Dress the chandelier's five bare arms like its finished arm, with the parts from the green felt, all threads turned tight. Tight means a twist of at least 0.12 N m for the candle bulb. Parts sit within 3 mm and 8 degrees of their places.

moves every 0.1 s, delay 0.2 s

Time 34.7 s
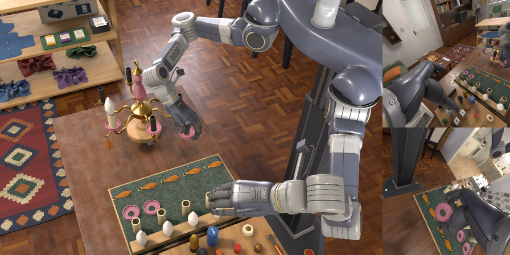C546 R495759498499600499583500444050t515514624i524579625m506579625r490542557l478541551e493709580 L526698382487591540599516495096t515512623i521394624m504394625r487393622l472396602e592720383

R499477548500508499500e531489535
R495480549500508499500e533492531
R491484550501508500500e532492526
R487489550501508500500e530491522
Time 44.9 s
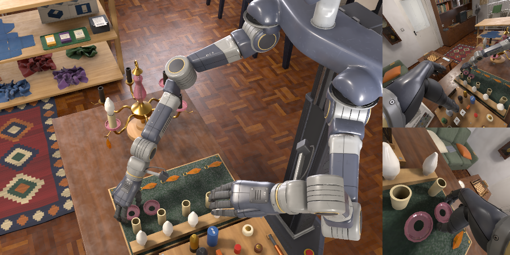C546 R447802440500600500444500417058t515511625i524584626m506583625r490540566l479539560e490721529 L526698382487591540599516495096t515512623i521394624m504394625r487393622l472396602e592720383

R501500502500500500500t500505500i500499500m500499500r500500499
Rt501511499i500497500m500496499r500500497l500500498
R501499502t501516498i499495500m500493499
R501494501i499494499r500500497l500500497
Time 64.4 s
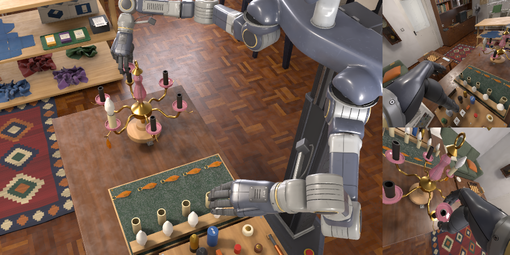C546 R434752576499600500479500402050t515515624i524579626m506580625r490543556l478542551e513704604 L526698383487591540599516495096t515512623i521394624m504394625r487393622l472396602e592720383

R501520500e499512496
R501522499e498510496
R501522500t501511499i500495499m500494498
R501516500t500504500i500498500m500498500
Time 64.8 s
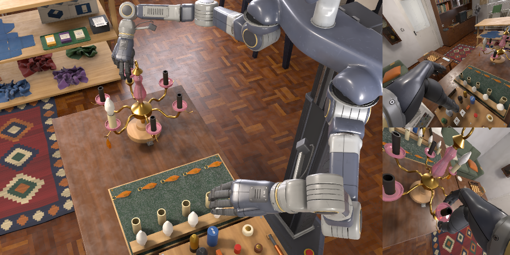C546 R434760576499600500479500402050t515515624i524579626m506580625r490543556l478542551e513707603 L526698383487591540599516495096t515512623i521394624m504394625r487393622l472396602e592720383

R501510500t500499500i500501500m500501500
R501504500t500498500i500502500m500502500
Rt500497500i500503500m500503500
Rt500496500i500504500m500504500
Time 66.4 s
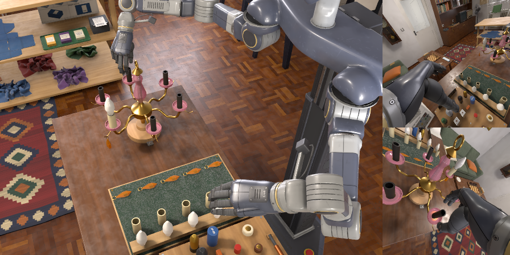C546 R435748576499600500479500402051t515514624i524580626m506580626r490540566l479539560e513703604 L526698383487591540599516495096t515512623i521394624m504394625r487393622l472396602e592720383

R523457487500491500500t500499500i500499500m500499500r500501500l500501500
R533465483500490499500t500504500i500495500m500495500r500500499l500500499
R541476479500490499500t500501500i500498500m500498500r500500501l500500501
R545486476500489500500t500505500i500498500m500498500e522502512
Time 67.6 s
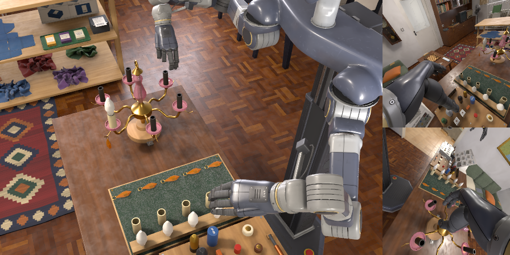C546 R482728550499600500526501403040t515519624i524574625m506574625r490540566l479539560e532698615 L526698383487591540599516494096t515512623i521394624m504394625r487393622l472396602e592720383

R537517466499487499500e493511496
R535518465499487499500e487512493
R532519463499487500500e480510490
R530520462499487500500
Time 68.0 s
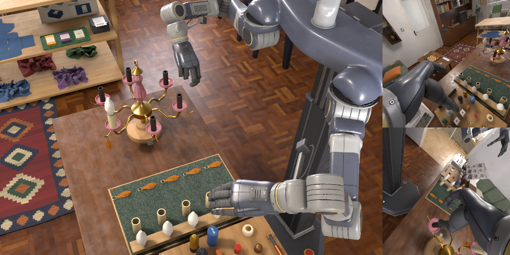C546 R499736535499600501545501411040t515519624i524574625m506574625r490540566l479539560e532703614 L526698383487591540599516495096t515512623i521394624m504394625r487393622l472396602e592720383

R528520461500487499500
R526521460500487500500e462509475
R523522459499487500500e461509470
R521522458499487500500e459511462
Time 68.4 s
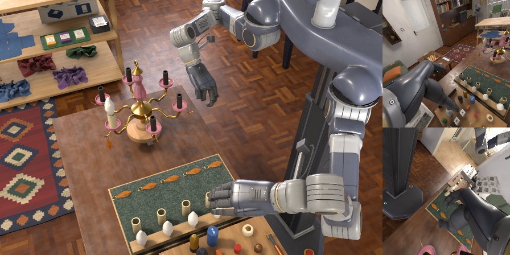C546 R512745518500600501563501422040t515519624i524574625m506574625r490540566l479539560e520708608 L526698383487591540599516495096t515512623i521394624m504394625r487393622l472396602e592720383

R518523457499488500500e460511457
R516524457499488500500
R515524456499488500500
R515524456499488500500
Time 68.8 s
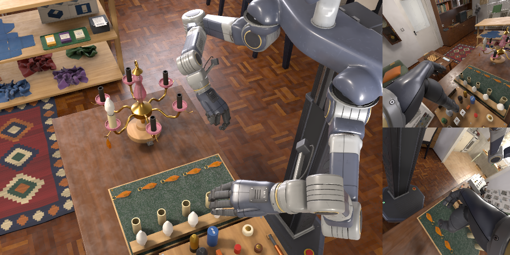C546 R521755499500600501577500436040t515519624i524574625m506574625r490540566l479539560e502712591 L526698383487591540599516495096t515512623i521394624m504394625r487393622l472396602e592720383

R515525457499489500500e480511445
R514526457499489501500e485509445
R513527457499490501500e491511445
R513527459499490500500e497512448
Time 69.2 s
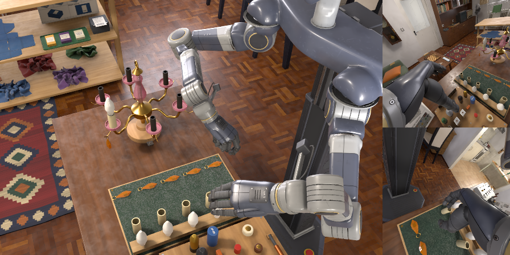C546 R528767479500600501587500451040t515519624i524574625m506574625r490540566l479539560e490718567 L526698382487591540599516495096t515512623i521394624m504394625r487393622l472396602e592720383

R512527464499491500500
R510526470499493500500
R506520481499496500500
R503513491
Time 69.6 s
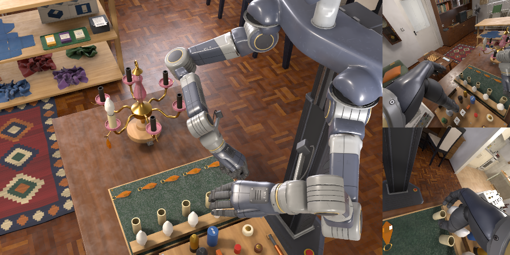C546 R534779462500600501594500465040t515519624i524574625m506574625r490540566l479539560e489723544 L526698382487591540599516495096t515512623i521394624m504394625r487393622l472396602e592720383

R501506498
hold
hold
R500500501
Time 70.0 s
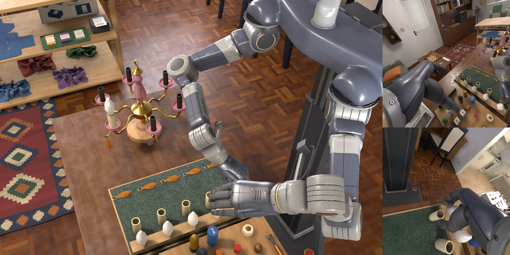C546 R535784457500600500594500467040t515519624i524574625m506574625r490540566l479539560e491726537 L526698382487591540599516495096t515512623i521394624m504394625r487393622l472396602e592720383

hold
R499503501
R499507502
R499513502
R499517502t500504500i500496500m500496500e503505499
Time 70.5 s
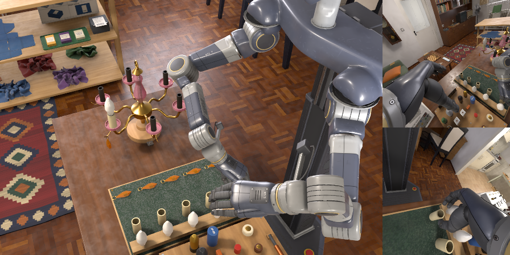C546 R535785457500600500594500467040t515519624i524574625m506574625r490540566l479539560e491726537 L526698382487591540599516495096t515512623i521394624m504394625r487393622l472396602e592720383

R500514502t500512500i500488500m500488500
R501509501t500509500i500492500m500492500
Rt500504499i500498499m500498499r500500499l500500499
Rt501508498i499496499m500497499r500500497l500500498
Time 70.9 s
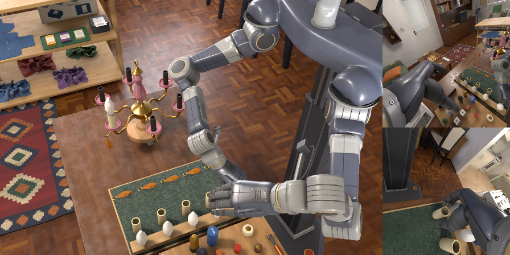C546 R534791458500600500594500467030t515524624i524569626m506569626r490540566l479539560e492729537 L526698382487591540599516495096t515512623i521394624m504394625r487393622l472396602e592720383

R500500501t501513496i499493498m500495497l501500497
Rt501512497m500494498r500500497
Rt501512497i499493498r500500497l501501497
Rr500500497
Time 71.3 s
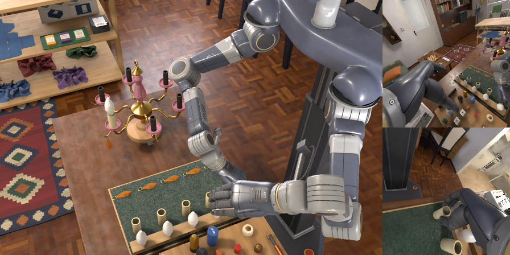C546 R534793458500600500594500467021t515529624i524566625m506565625r490540564l479539558e493729537 L526698382487591540599516495096t515512623i521394624m504394625r487393622l472396602e592720383

Rr500500497l500500498
Rr500500497l500500498
R500500502
Rr500501498l500501498
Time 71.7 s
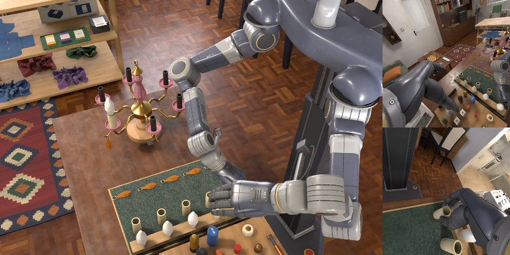C546 R534793457500600500594500467021t515529624i524565625m506564624r490540560l479540555e493729537 L526698382487591540599516495096t515512623i521394624m504394625r487393622l472396602e592720383

hold
hold
R500494502m500495498r499501499l500501499
R500487502
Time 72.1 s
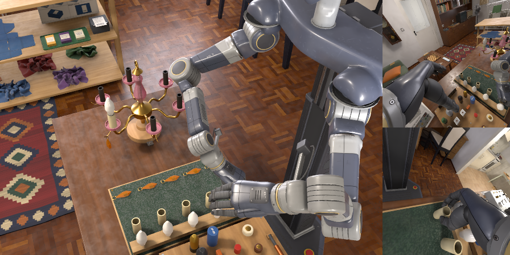C546 R534793458500600500594500467021t515529624i524565625m506564624r491541558l479541552e493729537 L526698382487591540599516495096t515512623i521394624m504394625r487393622l472396602e592720383

R499480503
R498474507r500501499l500500499e493488505
R492469517500502500500e491484517
R485467527500503500500
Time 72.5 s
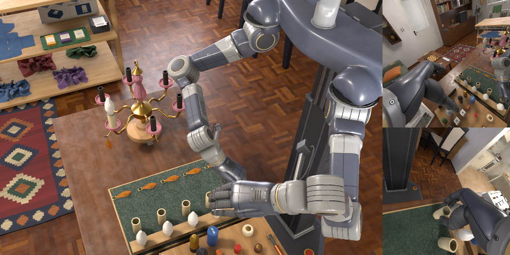C546 R534786458500600500594500467021t515529624i524565625m506564624r490542557l478542551e492728538 L526698382487591540599516495096t515512623i521394624m504394625r487393622l472396602e592720383

R481469534500504500500
R479473538500505500500
R478475540501506500500e502487545
R477476541501506500500e505485544
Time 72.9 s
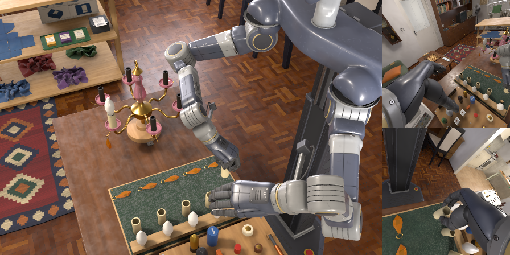C546 R526772471500600499592500462021t515529624i524565625m506564624r490543556l478542551e488721551 L526698382487591540598516495096t515512623i521394624m504394625r487393622l472396602e592720383

R477477540501506500500e509486544
R477478540500506500500e514489542
R477478540500506500500e516488539
R477477540501507500500e517488535
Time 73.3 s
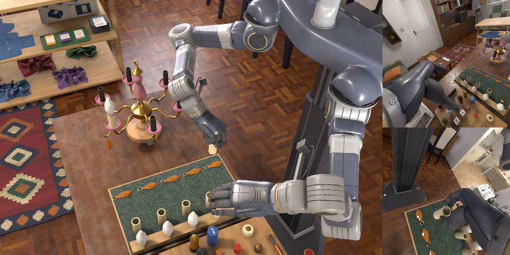C546 R516762488500600500588500453021t515529624i524565625m506564624r490543556l478542551e491716571 L526698382487591540599516495096t515512623i521394624m504394625r487393622l472396602e592720383

R478477540501507500500e519488533
R477478540501506500500e519488529
R477478540501506500500e520487528
R477478540500506499500e519488523
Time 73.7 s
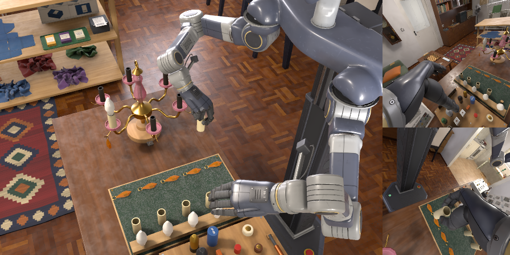C546 R505751506499600500583500444021t515529624i524565625m506564624r490543556l478542551e500711589 L526698383487591540599516495096t515512623i521394624m504394625r487393622l472396602e592720383

R477478540500506500500e519488521
R477479540501505500500e516488517
R479484537501504500500e513491512
R481489533501504500500e511491510
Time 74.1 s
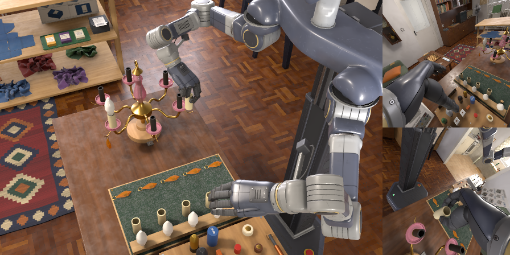C546 R494741524500600499577500437021t515529624i524565625m506564624r490543556l478542551e509705601 L526698383487591540599516495096t515512623i521394624m504394625r487393622l472396602e592720383

R487497523
R493503512
R498503505
hold
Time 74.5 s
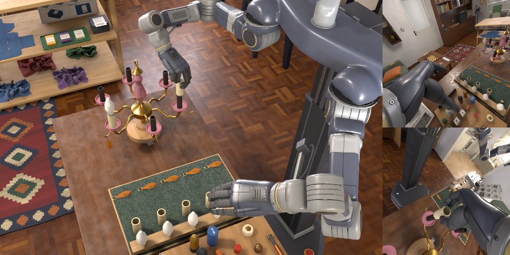C546 R487738536500600500575500433021t515529624i524565625m506564624r490543556l478542551e514702606 L526698383487591540599516495096t515512623i521394624m504394625r487393622l472396602e592720383

hold
R501500500
hold
R501500499
R501500499
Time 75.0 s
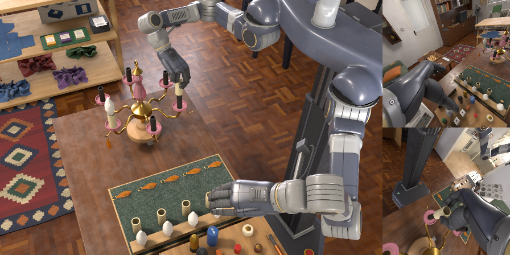C546 R486739537500600500575500433021t515529624i524565625m506564624r490543556l478542551e515703606 L526698383487591540599516495096t515512623i521394624m504394625r487393622l472396602e592720383

hold
hold
R501502500500500499500
R501504499
R501504499501500499500
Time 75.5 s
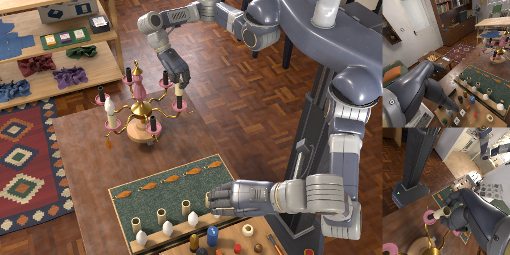C546 R486739536500600500575500433021t515529624i524565625m506564624r490543556l478542551e514703605 L526698383487591540599516495096t515512623i521394624m504394625r487393622l472396602e592720383

R501504500
R501504501
R501503501
R501502500
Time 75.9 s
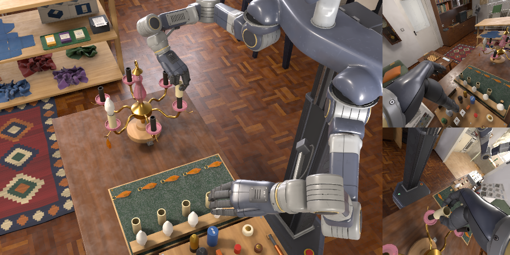C546 R486741536502600501575500434021t515529624i524565625m506564624r490543556l478542551e514704605 L526698383487591540599516495096t515512623i521394624m504394625r487393622l472396602e592720383

hold
hold
hold
hold
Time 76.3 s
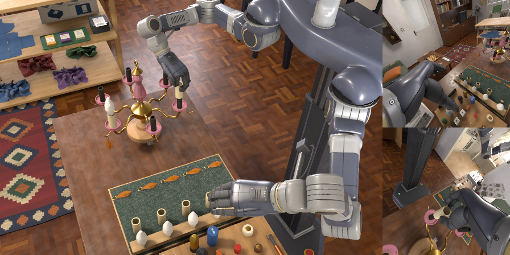C546 R486742536502600501575500433021t515529624i524565625m506564624r490543556l478542551e514704605 L526698383487591540599516495096t515512623i521394624m504394625r487393622l472396602e592720383

hold
R502498501
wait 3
R501506500
R501514500
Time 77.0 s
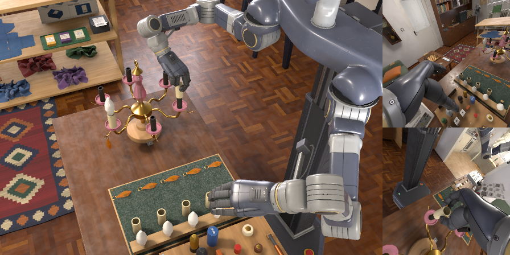C546 R487742536502600501575500433021t515529624i524565625m506564624r490543556l478542551e514704605 L526698383487591540599516495096t515512623i521394624m504394625r487393622l472396602e592720383

R501522501e503509500
R501527501t500509498i499495499m500496499e504511500
R501524501t500503500i500498500m500499500e503511499
R501517500t500499500i500501500m500501500
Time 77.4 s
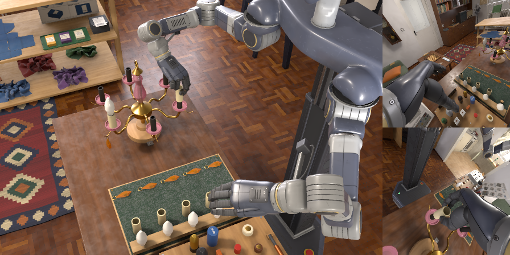C546 R487748536502600501575500433021t515529624i524565625m506564624r490543556l478542551e515707605 L526698383487591540599516495096t515512623i521394624m504394625r487393622l472396602e592720383

R501508500t500498500i500502500m500502500
Rt500497500i500503500m500503500
Rt500496500i500504500m500504500
Rt500495500i500505500m500506500r500500503l501498504
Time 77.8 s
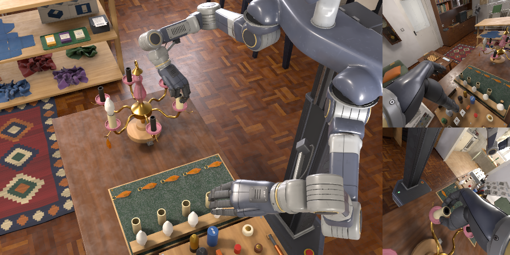C546 R486756536502600501575500433024t515527624i524567625m506566625r490543556l478542551e516711604 L526698383487591540599516495096t515512623i521394624m504394625r487393622l472396602e592720383

Rt500496500r500499504l500499503
Rt500497500r500498507l501498506
R501498500l500499503
R501494500r500501503l500500503
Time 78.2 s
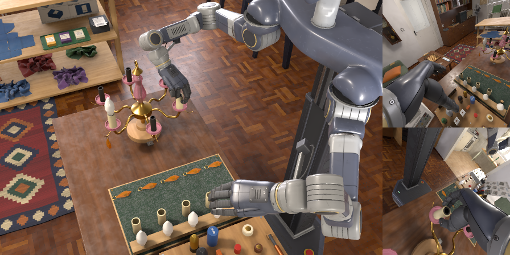C546 R487756536502600501575500433035t515522624i524572625m506572625r490542559l478540553e516711604 L526698383487591540599516495096t515512623i521394624m504394625r487393622l472396602e592720383

R501488500t500498500i500502500m500502500r500500502l500500502
R501483498r500500502
R503481495500501500500
R506483484500502500500r500499501l501500501e492491497
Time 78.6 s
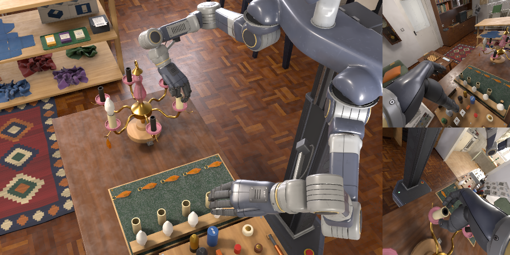C546 R486753536502600501575500433037t515521624i524573625m506573625r490541564l478540558e516710604 L526698383487591540599516495096t515512623i521394624m504394625r487393622l472396602e592720383

R510485472500504500500e488494493
R513487462500509500500e486498490
R515488455499513500500e486497490
R516489453499516501500e486495490
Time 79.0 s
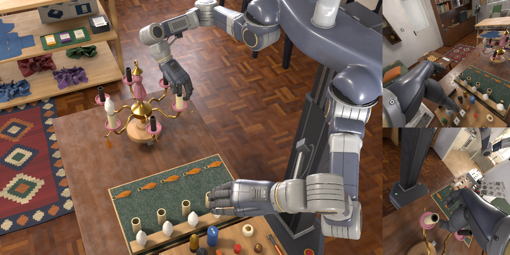C546 R489746529502600501572500431040t514519624i524575625m506575625r490540566l479539559e512707603 L526698383487591540599516495096t515512623i521394624m504394625r487393622l472396602e592720383

R516490453499517501500e484495487
R516493453499517500500e481494483
R516496454499518500500e480492480
R515500455499518501500e480491479
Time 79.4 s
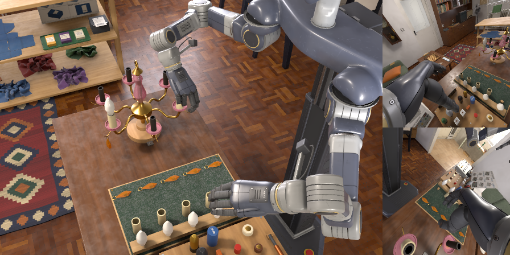C546 R495741508501600501555500416040t515519624i524575625m506575625r490540566l479539559e505704598 L526698383487591540599516495096t515512623i521394624m504394625r487393622l472396602e592720383

R515503455499518501500e478490474
R515506456499518501500e477489470
R515508457499518501500e477487467
R514511458499518500500
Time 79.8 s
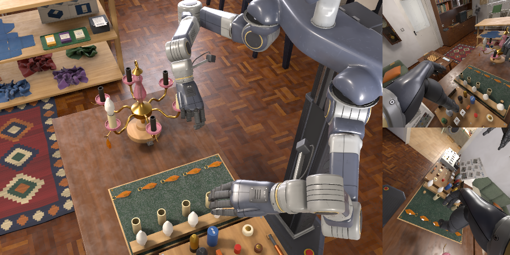C546 R502741488501600501530501405040t515519624i524575625m506575625r490540566l479539559e496700588 L526698383487591540599516495096t515512623i521394624m504394625r487393622l472396602e592720383

R514514459499518500500
R513520461499518501500
R512526464499518502500
R510534468499518501500
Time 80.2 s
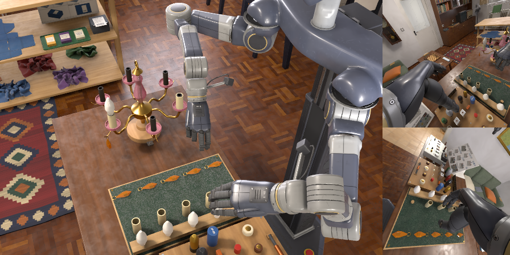C546 R509746469502600501504501400040t515519624i524575625m506575625r490540566l479539559e486695570 L526698382487591540599516495096t515512623i521394624m504394625r487393622l472396602e592720383

R508541473499518501500
R506546481500518501500
R505548487500517501500
R503545493499514501500e512535484
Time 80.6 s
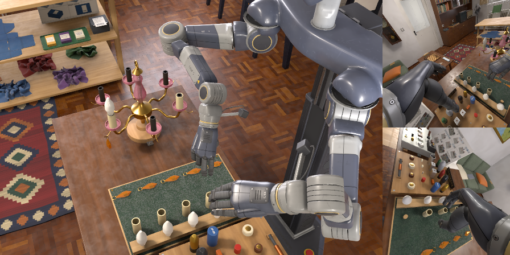C546 R513760454501600500477500403040t515519624i524575625m506575625r490540566l479539559e483704550 L526698382487591540599516495096t515512623i521394624m504394625r487393622l472396602e592720383

R501539497499511501500e511527491
R500528500500506501500
R501517501
R500508501
